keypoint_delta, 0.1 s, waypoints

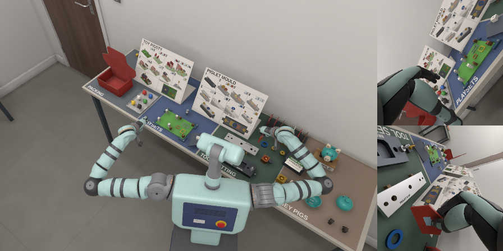R 450 1283 919, 17 91 39, -81 -10 58, 0, tips 13 33 104, 16 45 105, 4 45 105. L -233 1251 935, -10 91 41, -53 30 -79, 81, tips 13 10 103, 18 -89 104, 3 -90 105. Base. Camera 1420, 2 80 60, 100 -2 0

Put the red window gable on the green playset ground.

R476509485498500500498500500t502514495i500491496m500495497 L500500501499500498498501499t500500500i500500500m500500500 B500499500
